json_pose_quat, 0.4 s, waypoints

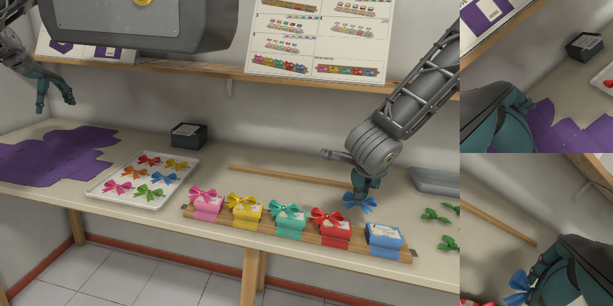R 179 -455 104, 12 -9 -99, 98 -16 13, 8, tips 16 34 125, 24 56 126, 6 56 126, -10 43 56. L 145 475 207, 1 -1 -100, -100 2 -1, 96, tips 15 12 123, 21 -106 124, 4 -106 125, -13 -107 122. Base. Camera -491 -363 476, 85 32 -41, 37 -93 5
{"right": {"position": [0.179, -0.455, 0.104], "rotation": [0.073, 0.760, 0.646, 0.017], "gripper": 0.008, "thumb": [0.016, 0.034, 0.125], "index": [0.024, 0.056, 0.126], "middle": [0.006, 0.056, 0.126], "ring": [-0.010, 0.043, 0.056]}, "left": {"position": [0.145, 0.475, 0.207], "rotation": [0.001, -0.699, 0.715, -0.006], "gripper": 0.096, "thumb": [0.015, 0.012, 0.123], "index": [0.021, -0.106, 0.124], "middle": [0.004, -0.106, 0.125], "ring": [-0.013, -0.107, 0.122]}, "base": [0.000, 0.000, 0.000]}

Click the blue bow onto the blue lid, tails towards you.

{"right": {"position": [0.163, -0.484, 0.093], "rotation": [0.041, 0.682, 0.730, 0.005], "gripper": 0.000, "thumb": [0.019, 0.053, 0.118], "index": [0.022, 0.046, 0.122], "middle": [0.006, 0.048, 0.122]}}
